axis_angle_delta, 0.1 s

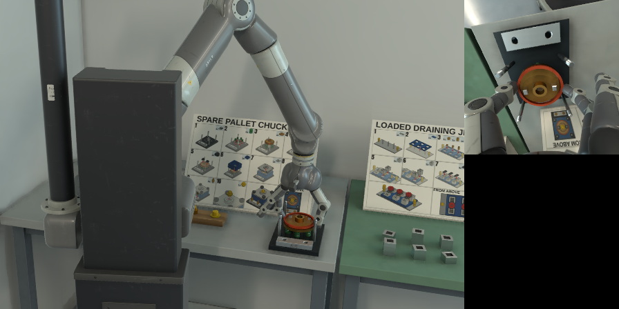R 376 -389 813, 6 -1 -100, 39 92 2, 86, tips 0 -58 176, 30 106 171, 0 51 178, -30 100 173. Base. Camera -1226 -231 1575, 94 2 -34, 4 -100 3

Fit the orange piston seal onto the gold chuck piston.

position: 0.0 0.0 -0.3; rotation: 0.31 0.95 0.02 2.7; gripper: 7.1; thumb: 0.0 0.5 0.0; index: 0.0 0.0 0.0; middle: 0.0 -0.8 0.0; ring: 0.0 0.0 0.0
base: 0.0 0.0 0.0
